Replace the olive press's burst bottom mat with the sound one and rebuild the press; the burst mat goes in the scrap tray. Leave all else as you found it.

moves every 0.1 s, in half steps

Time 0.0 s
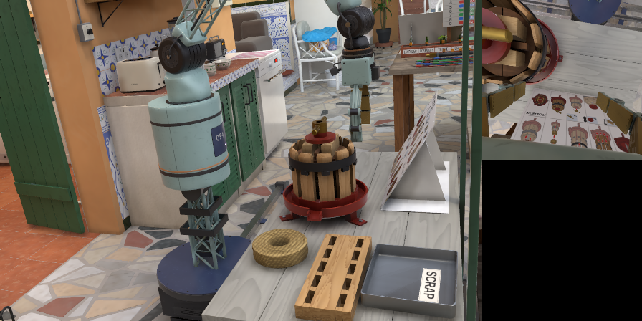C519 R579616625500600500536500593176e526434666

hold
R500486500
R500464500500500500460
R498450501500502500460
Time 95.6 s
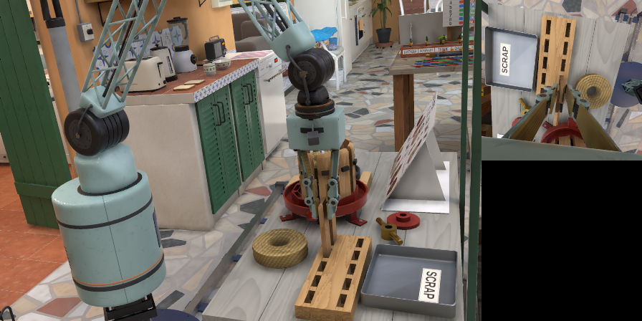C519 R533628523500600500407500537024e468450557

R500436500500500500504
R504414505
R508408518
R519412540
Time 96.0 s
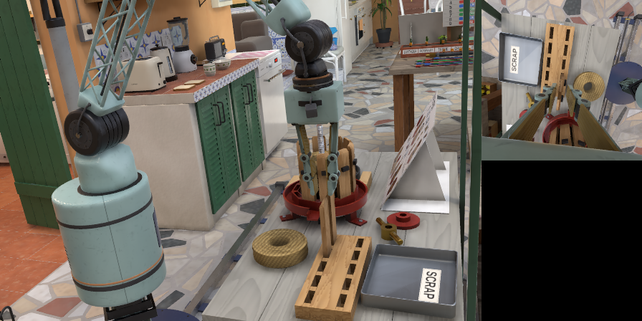C519 R534610525501600500407501537028e458442563

R532424563
R540440585
R547452600
R552466606
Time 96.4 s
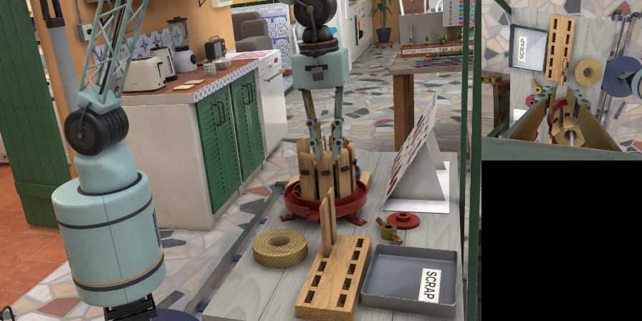C519 R542596542501600499407501537028e455437575

R551480609
R552490610
R552502610
R554512611
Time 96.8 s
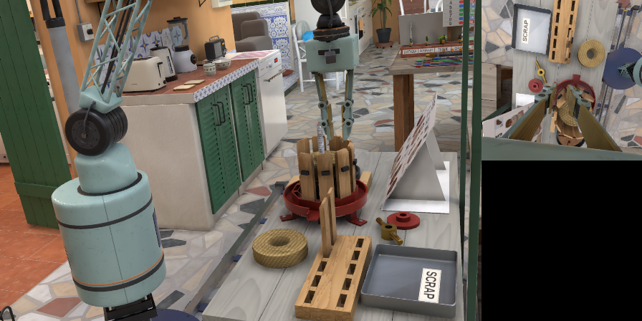C519 R553593566500600498407501537028e459438586

R551524609
R546536598
R537548580
R524558551
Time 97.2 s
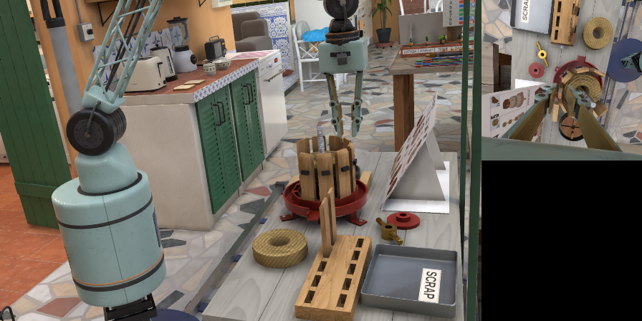C519 R562600587499600498407500537028e469444596

R513564527
R502566510
R501560502
R499548498
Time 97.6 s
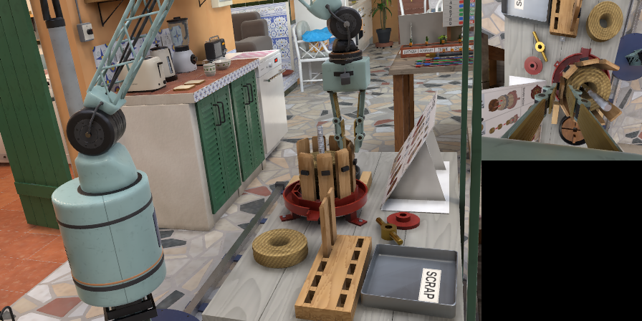C519 R564614591499600499407500537028e477449596

R500530500502500499472
R498514501
hold
hold
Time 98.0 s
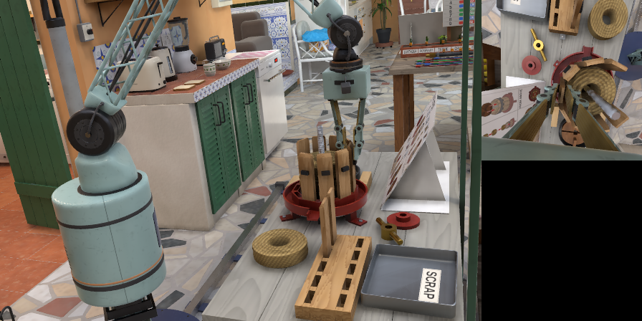C519 R564618591500600500407500537015e480451596

hold
hold
hold
hold
R500474500
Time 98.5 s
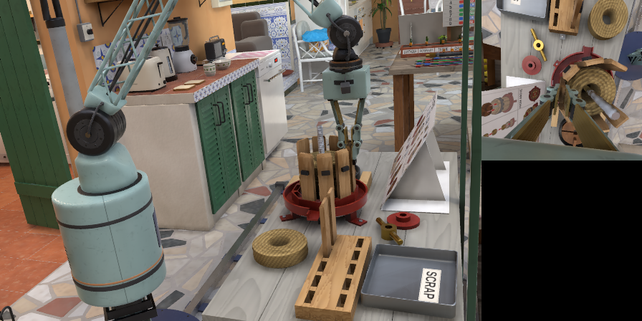C519 R564618591500600500407500537011e480451596

R502450499
R507446497
R519462489
R538466467
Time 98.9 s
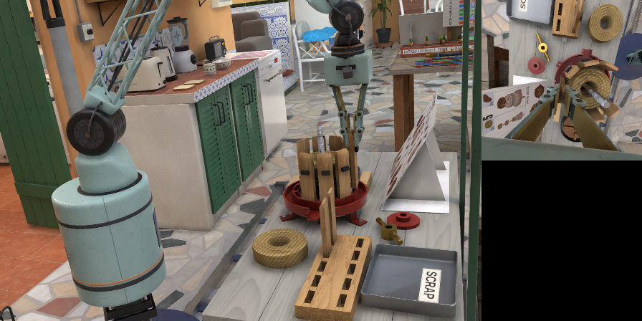C519 R567607589500600500407500537011e475447596

R551460443503500501500
R541466419507500501500
R522476397507500501500
R500490383509500500500
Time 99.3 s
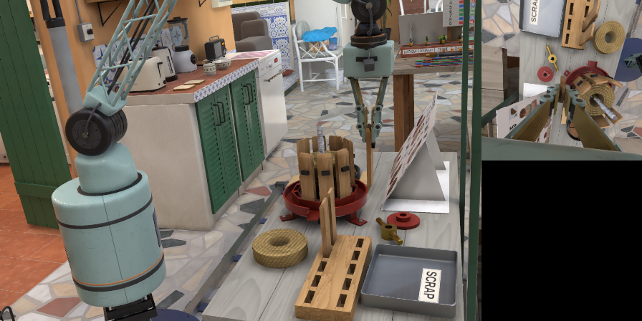C519 R574600569498600505407496536011e479451586

R480502377509500500500
R465514379509500500500
R457522385508500503500
R453536390506498504500
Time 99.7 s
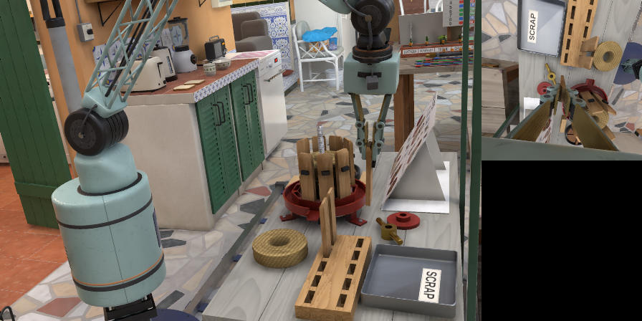C519 R567604543497599514407492535011e478454568

R450546398506498504500
R453554414506500504500
R461558432504500503500
R477552460
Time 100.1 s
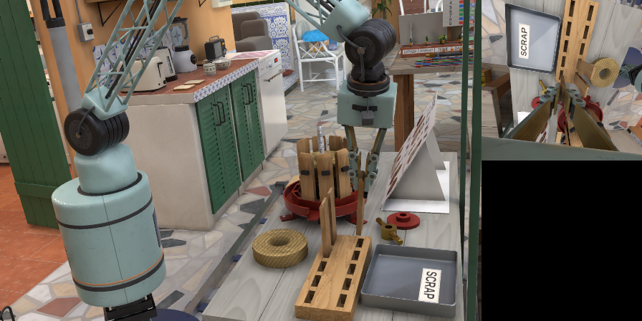C519 R557616525495598520407488534011e479460552

R490538483
R496520497496500502500
R500508500
hold
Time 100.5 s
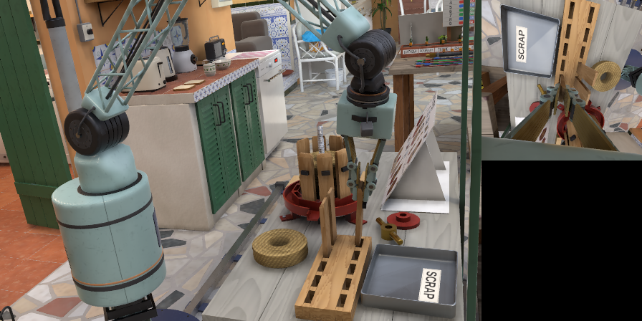C519 R557620524494598519407488534011e481462550

hold
R500504504
R501508506
R500508504
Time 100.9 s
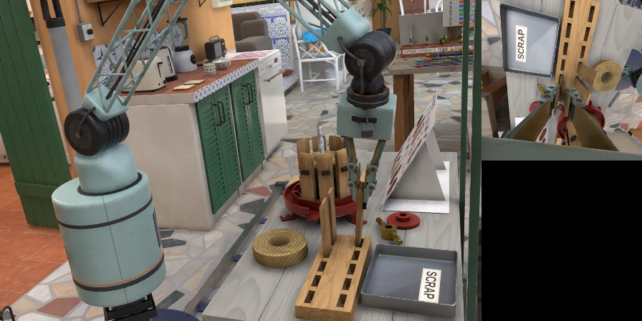C519 R557621525494598519407488535011e481462551

R501506502
R502508499
R505508496
R505508491
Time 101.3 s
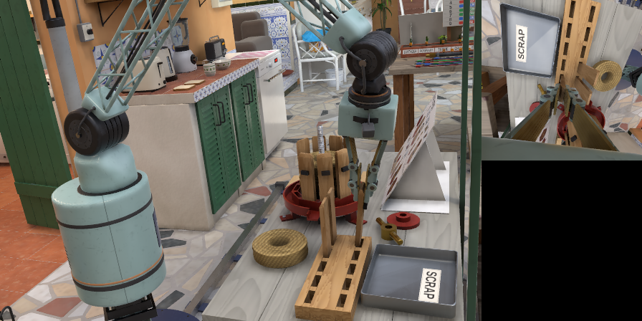C519 R557621524494598519407487534011e482463550

R502510490499500498500
R498510496496500495500
R491510504490500493500
R488514517481500493500
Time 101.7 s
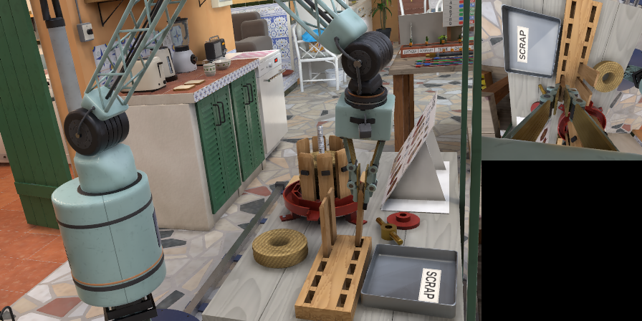C519 R556621524497598517407491535011e480462550

R490518527476500496500
R495524531478500499500
R496532529484500499500
R495540522490500498500
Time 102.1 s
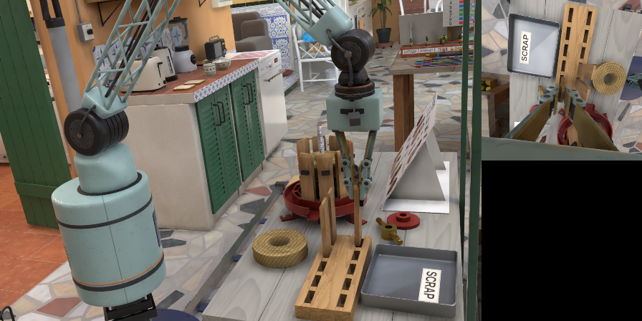C519 R555622530499600502407498536011e478456561

R495546513494500496500
R494544507
R495540504
R497540504
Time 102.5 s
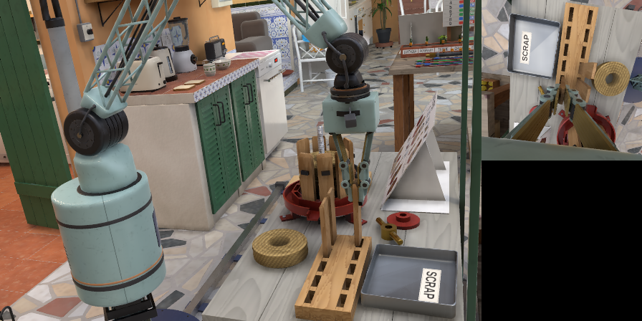C519 R555623531501600499407501536011e478455563

hold
hold
R496524502
R496508502
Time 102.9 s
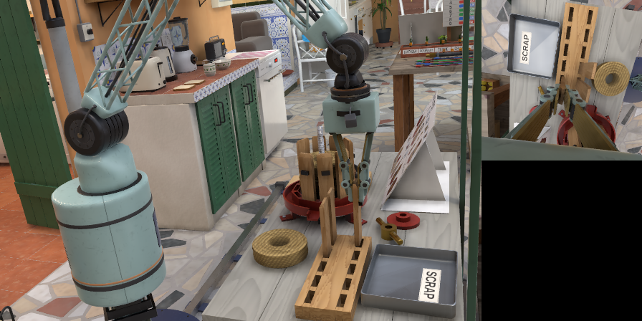C519 R555623531501600500407501536011e478455563

R497492499
R499480494504500503500
R505480482513500505500
R508494474523500507500
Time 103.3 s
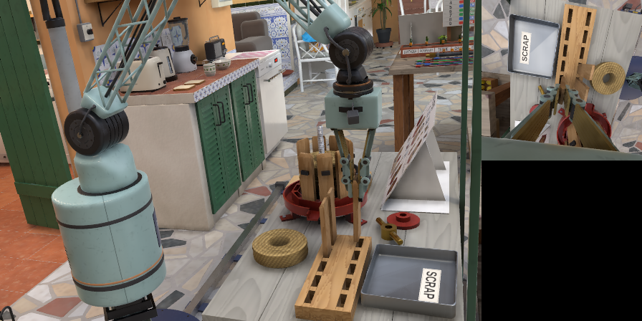C519 R555620529498600505407496536011e477455561

R510504469528498507500
R508504474524498504500
R504502485514500502500
hold
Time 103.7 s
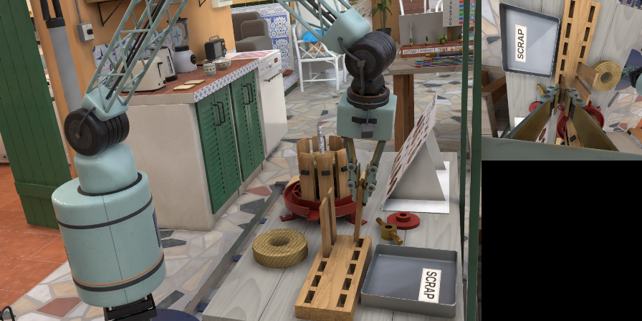C519 R557621524494598520407487534011e481462550

R500500500
hold
hold
hold
R502506499
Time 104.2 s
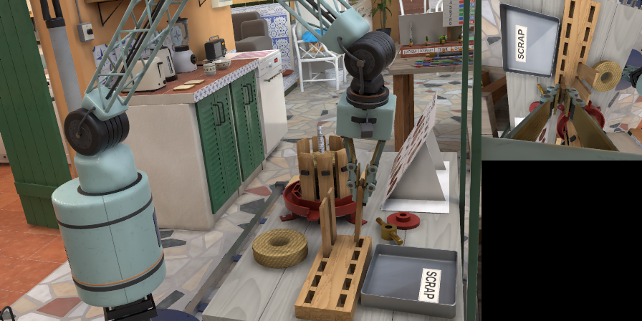C519 R557621525494598519407488534011e481462550

R504512498
R504514498
R501508497
R503504496
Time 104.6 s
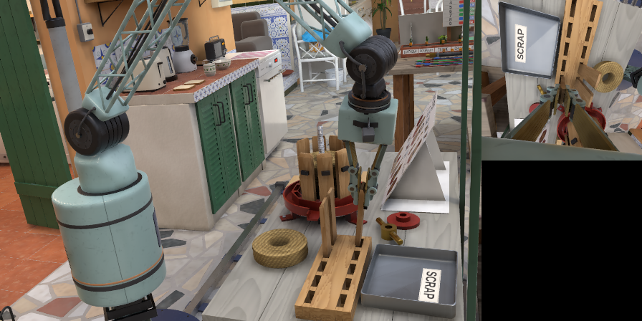C519 R557623524494598519407488534011e482464550

R505502496
R506502493
R503502492
R496502497496500497500
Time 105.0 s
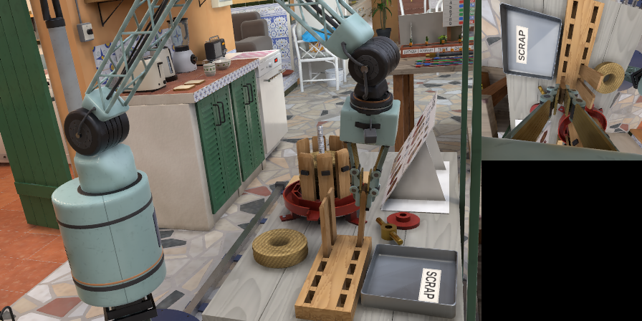C519 R558624523494598519407487534011e483465549

R491502504492502493500
R490500516483502492500
R491504524479500497500
R496508529478500501500
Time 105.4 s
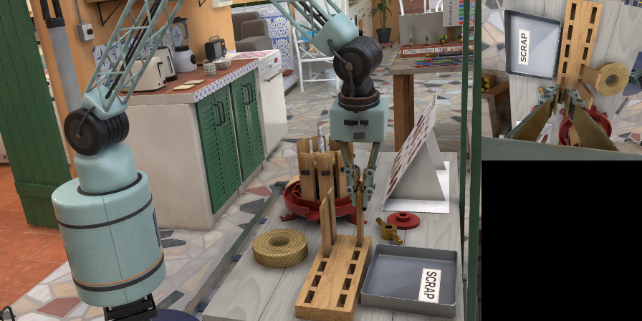C519 R556625526500600509407496536011e479459555

R497512526485500501500
R498516519490500498500
R497520512493500499500
R497518508
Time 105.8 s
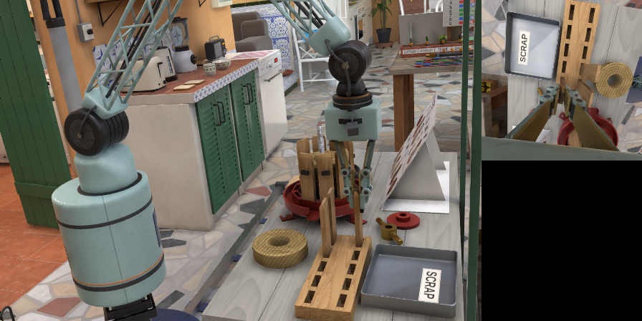C519 R555628530500600500407500536011e480458561

R499512503
hold
R500500500
R500500500500500500500
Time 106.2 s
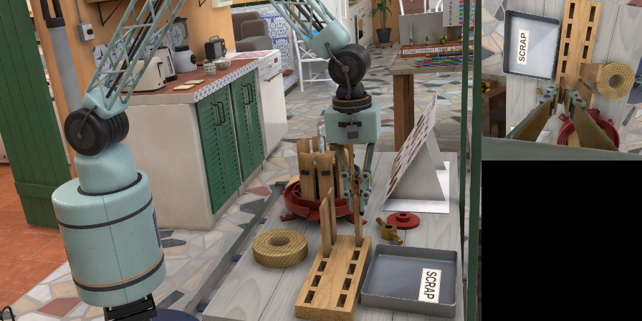C519 R555630530500600500407500536011e481458561

hold
hold
R500502500501500502513
R500500500
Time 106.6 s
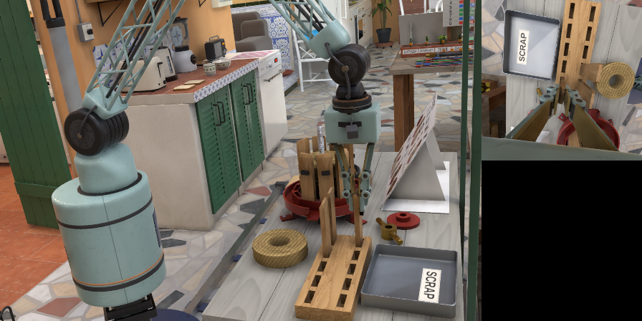C519 R555630531500600500407500536011e481458561

hold
hold
hold
hold
R500494500
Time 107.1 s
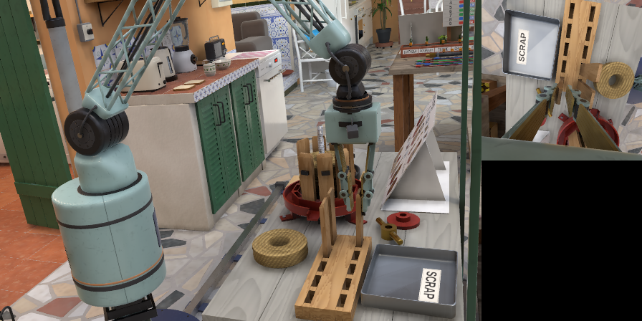C519 R555630531500600500407500536024e481458561

R500470500
R501440502500500500504
R500412504500502500500
R499398512500504500500
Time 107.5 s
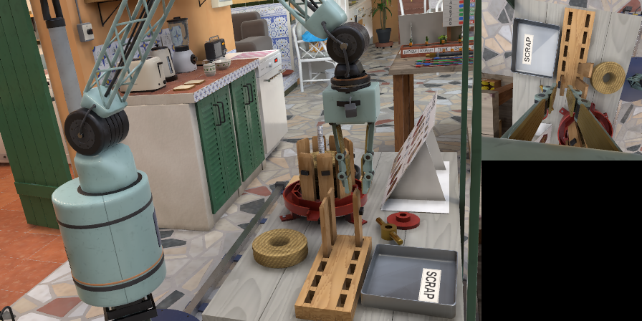C519 R555615531500600499407501537028e475453564

R500396533501512502500
R501408559501520502500
R502428585501530502500
R502446607501538502500
